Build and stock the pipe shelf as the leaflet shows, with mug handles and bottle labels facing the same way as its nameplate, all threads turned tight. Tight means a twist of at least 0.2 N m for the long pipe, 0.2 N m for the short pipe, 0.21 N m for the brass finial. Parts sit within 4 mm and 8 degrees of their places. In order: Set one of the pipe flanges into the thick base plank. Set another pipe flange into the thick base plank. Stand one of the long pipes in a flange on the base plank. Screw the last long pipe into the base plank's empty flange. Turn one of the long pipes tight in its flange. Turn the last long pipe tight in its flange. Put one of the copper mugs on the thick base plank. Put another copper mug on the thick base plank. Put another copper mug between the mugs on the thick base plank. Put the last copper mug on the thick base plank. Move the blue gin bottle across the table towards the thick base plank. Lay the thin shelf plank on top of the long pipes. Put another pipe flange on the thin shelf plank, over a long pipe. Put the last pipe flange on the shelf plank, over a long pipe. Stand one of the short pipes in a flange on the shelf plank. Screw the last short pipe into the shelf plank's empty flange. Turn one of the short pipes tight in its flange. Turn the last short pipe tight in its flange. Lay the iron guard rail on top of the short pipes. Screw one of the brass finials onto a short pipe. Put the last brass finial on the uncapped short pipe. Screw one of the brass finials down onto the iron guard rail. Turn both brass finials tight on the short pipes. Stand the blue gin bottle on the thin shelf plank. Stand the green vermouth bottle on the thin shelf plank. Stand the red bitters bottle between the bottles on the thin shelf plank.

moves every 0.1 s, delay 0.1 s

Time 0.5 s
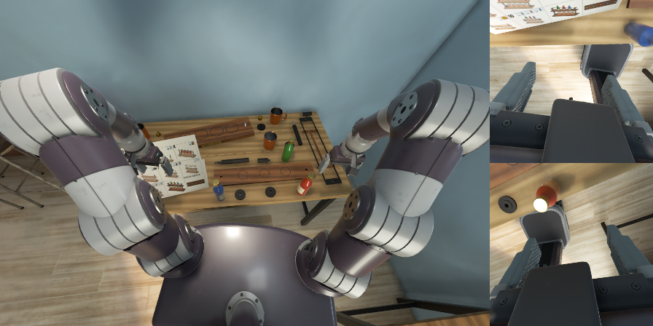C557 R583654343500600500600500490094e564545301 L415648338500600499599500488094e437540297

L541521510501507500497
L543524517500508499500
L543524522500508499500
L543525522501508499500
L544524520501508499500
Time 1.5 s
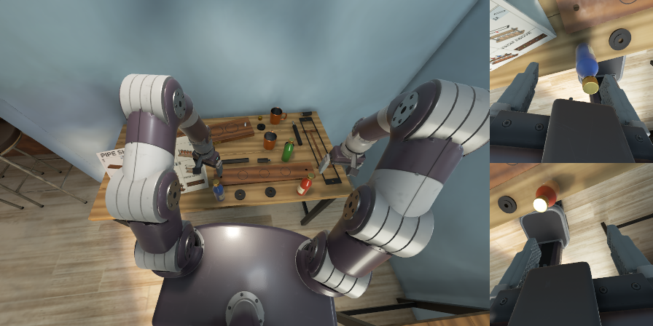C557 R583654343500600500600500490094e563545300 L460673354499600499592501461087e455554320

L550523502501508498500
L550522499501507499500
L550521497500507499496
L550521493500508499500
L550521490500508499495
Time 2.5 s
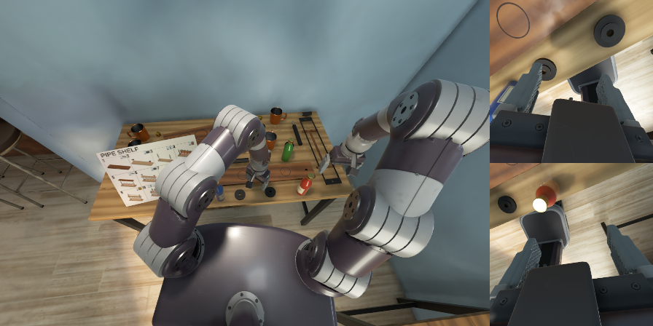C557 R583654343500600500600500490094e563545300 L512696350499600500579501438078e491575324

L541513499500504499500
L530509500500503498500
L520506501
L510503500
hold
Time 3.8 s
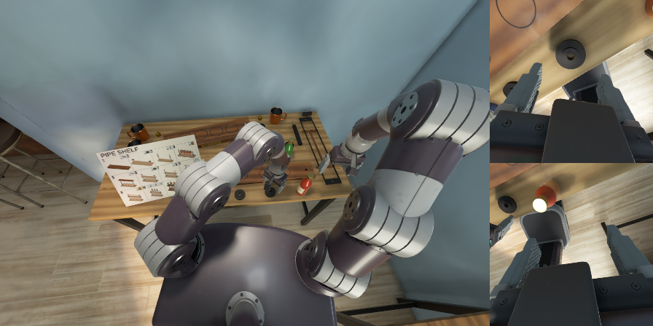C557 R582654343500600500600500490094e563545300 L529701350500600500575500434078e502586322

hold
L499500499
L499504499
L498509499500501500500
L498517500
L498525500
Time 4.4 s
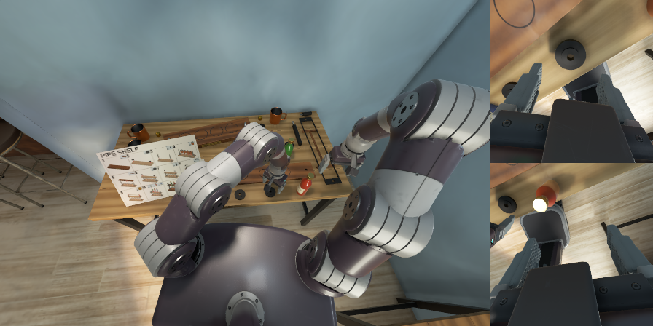C557 R582654343500600500600500490094e563545300 L529703350500600500575500434078e502588323

L498529499501500500500
L498529499
L499524499
L499518499
L499513499
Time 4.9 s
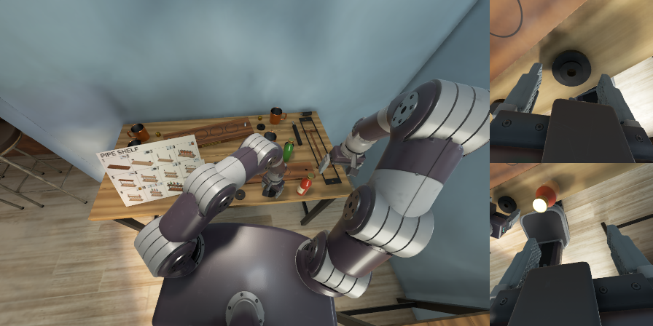C557 R582654343500600500600500490094e563545300 L529717350500600500575500434078e504600325

L499509499
L499504499
hold
L499499499500500500500
L499499499500500500467
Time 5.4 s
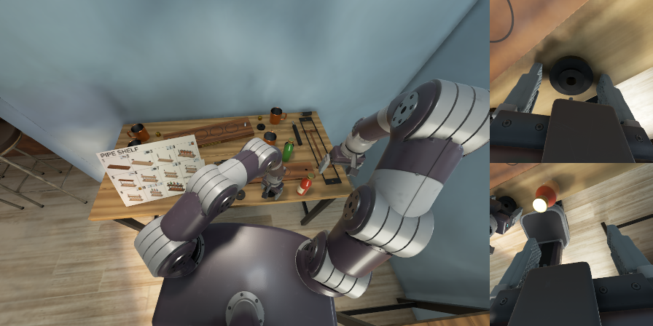C557 R582654343500600500600500490094e563545300 L529722350500600500575500434078e504604325

hold
hold
hold
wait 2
R494502499500499500500 L500494500
R487505499500497500500 L500488500
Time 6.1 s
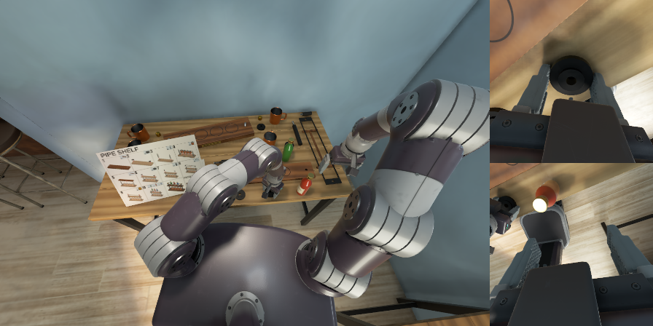C557 R582654343500600500600500490094e563545300 L528722349500600500575500434058e504604325

R477510500500493500500 L499477499
R468514501501491500500 L496468498
R458519501501488500500 L488463495
R452522500500486500497 L479463491
R449523501500486500500 L470464488
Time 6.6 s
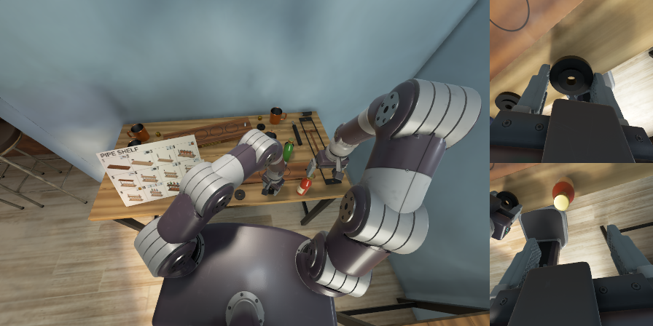C557 R569661343500600500600500503094e558547304 L527710349500600501575500434058e502592323

R448524501501486500500 L463464486
R448525501501485501500 L460465484
R448525501500485501496 L458466483
R448525501500485501500 L457469482
R448524501501485501500 L455471481
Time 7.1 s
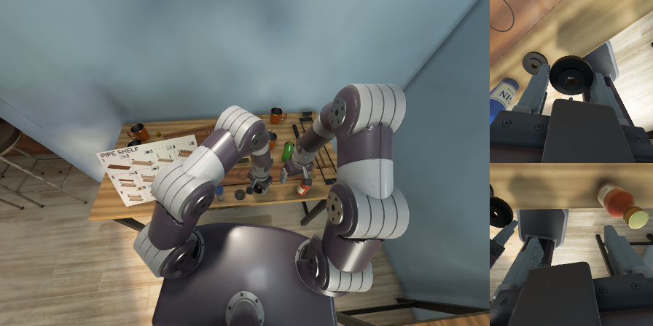C557 R544674344501600500596499529087e544554314 L509692342501600501575500434058e491571319

R448525501501485501500 L455472481
R449525501501486501496 L455474481
R449525501500486501500 L455474481
R449524501500485501495 L455475481
R449524502501485502500 L455475482
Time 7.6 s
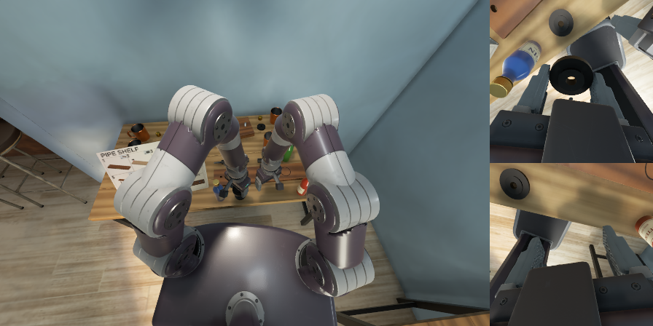C557 R517687345501600500585499553083e525566320 L486678333501600501575500434058e475554312

R450524501501486502500 L456475482
R456521501500487501500 L462478484
R463518501500489501500 L469482486
R474513501501492501500 L478487490
R484508500501495501500 L486491493
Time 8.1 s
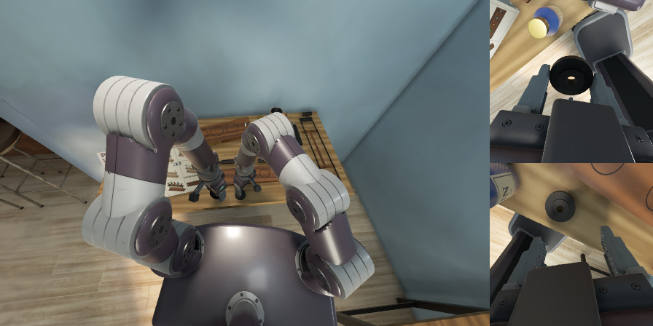C557 R494699346501600499569500572078e509579322 L466666325501600501575500434058e460543301

R492503500 L493495496
hold
hold
hold
hold
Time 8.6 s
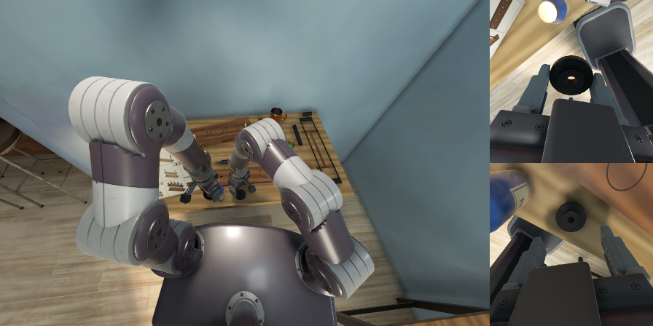C557 R489702346500600500566500575078e506582321 L462664323500600500575500434058e457542298

hold
R501498499 L502498499
hold
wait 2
R501503499
R501509499
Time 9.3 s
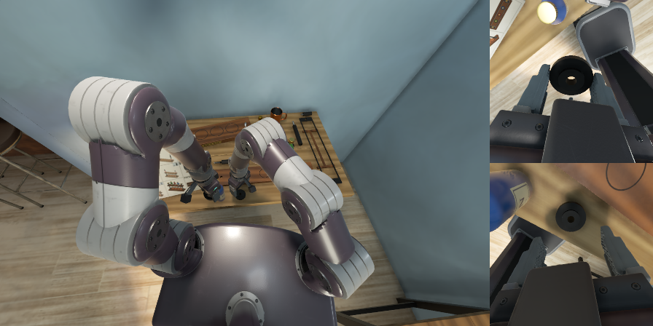C557 R489701346500600500566500575078e506581321 L462664323500600500575500434058e457542298

R501518499
R500525499500500501500
R501529499
R501528499
R501524499
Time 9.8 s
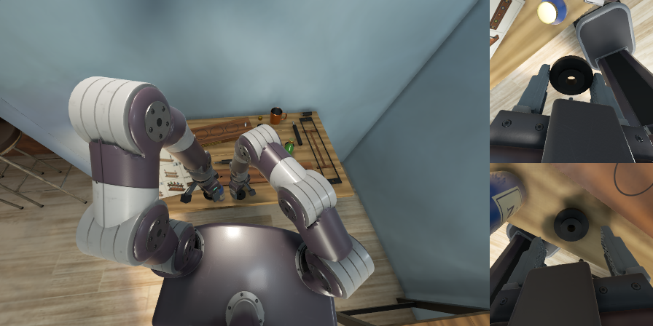C557 R489712346500600500566500575078e505591324 L462664323500600500575500434058e457542298

R500518499
R500512499
R501508499
R501504499500500500500
R501501499
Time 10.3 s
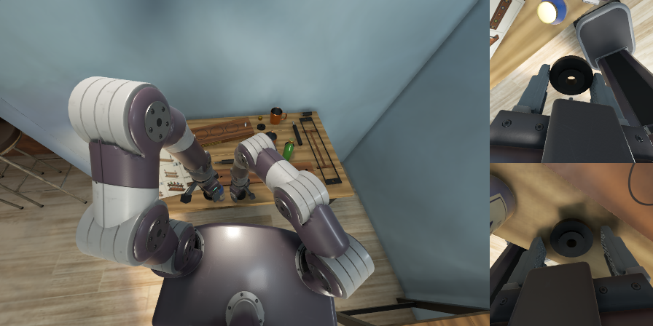C557 R489721346500600500566500575078e504599325 L462664323500600500575500434058e458542298

hold
R501499499500500500466
hold
hold
hold
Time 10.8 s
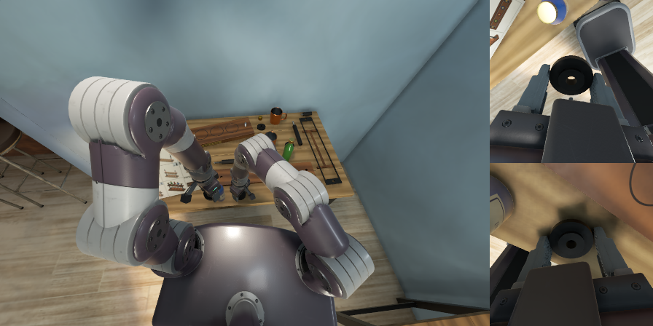C557 R489722346500600499566501575057e504599325 L462664323500600500575500434058e457542298

hold
hold
R500496499 L499496502500498500500
R500492499 L496492507500495500500
R500485499 L492486515500489501500
R501480499 L489481523500484501500
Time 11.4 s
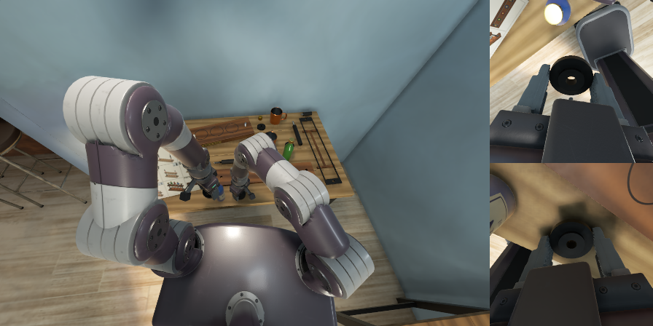C557 R489720346500600500566500575057e504598325 L461662325500600500578500438058e457541298

R501476499 L485475530500480501500
R501477499 L483472535501478501500
R500483500 L484473533501478501500
R501490499 L486477528500481501500
R501494499 L490483520500487501500
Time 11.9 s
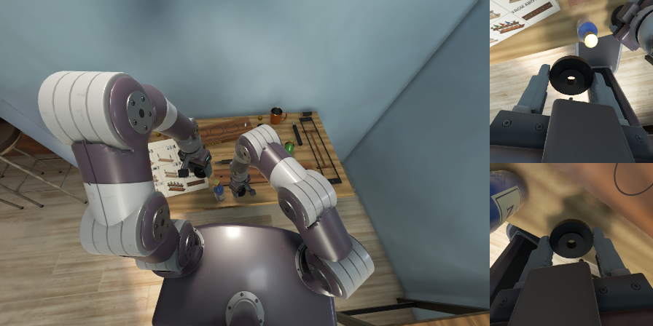C557 R489710346500600500566500575057e505589323 L453650341500600500595500470058e453539297

R501497499 L495489512501492500500
L498494504
L500497500
hold
hold
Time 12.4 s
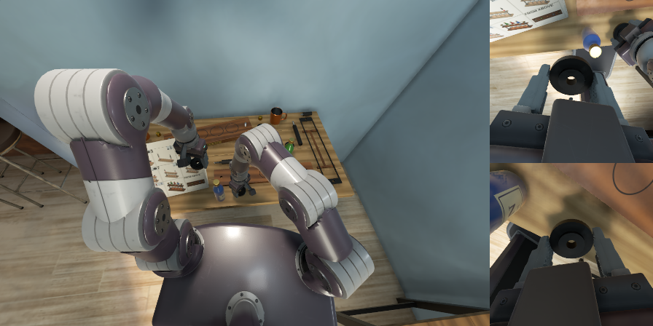C557 R489709346500600500566500575057e506588323 L451646346500600500598500480058e452539298

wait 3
L502498499
hold
hold
L501499499
hold
B503500501
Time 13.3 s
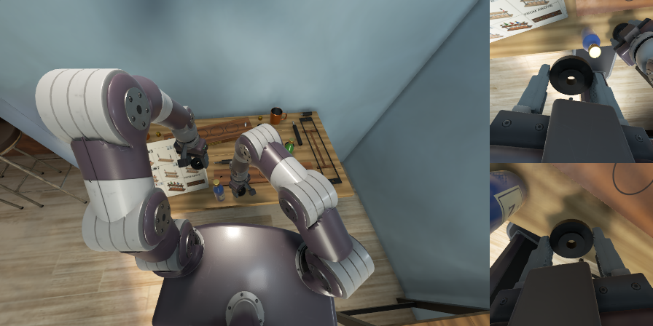C557 R489709346500600500566500575057e505588323 L451646346500600500598500480058e452539298

B510502504
B521504508
B533505513
B544507517
B551508520
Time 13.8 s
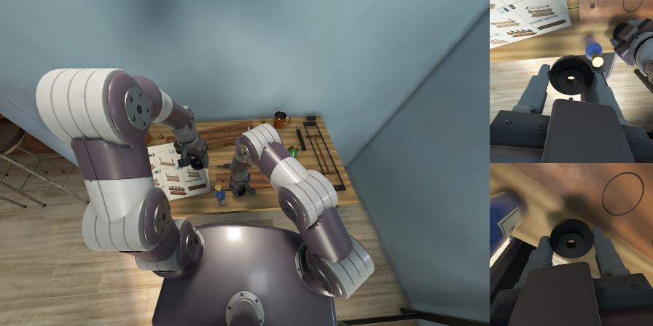C557 R490709347500600500566500575057e506588323 L451646347500600501598500480058e452539298

B558510522
B562511524
B565511525
B564510525
B562510524
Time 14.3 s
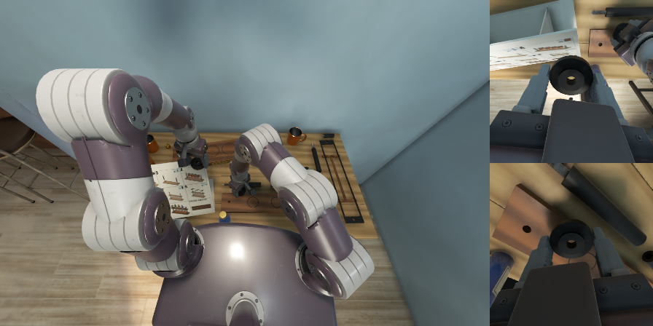C557 R490709346500600500566500575057e506588320 L451646346500600500598500480058e452539295

B556510522
B550509519
B542507516
B532505512
B520503508
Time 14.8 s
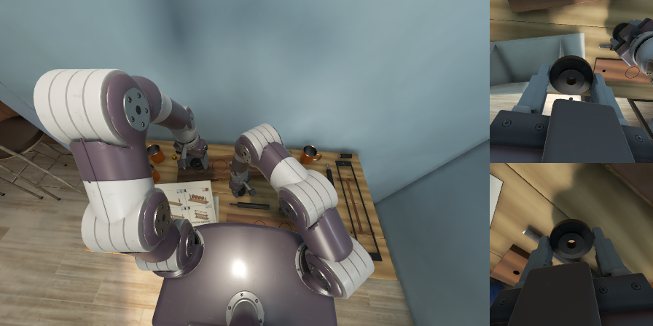C557 R490709345500600499566501575057e506588320 L451646345500600500598500480058e452538295

hold
hold
hold
hold
hold
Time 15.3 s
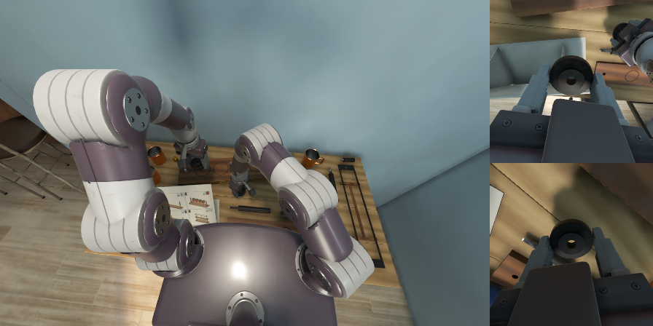C557 R489709346500600500566500575057e505588324 L451646346500600500598500480058e452538298

hold
hold
hold
hold
hold
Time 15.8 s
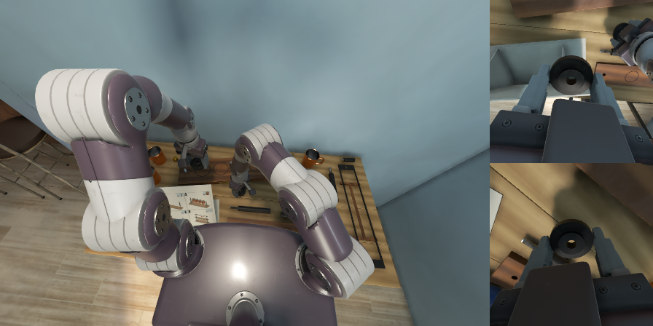C557 R489709346500600500566500575057e506588323 L451646346500600500598500480058e452539298

hold
R503498503500501500500 L499502502
R507497506500503500500 L496507504
R513496511500505500500 L491514509
R518496517500507500500 L486521514
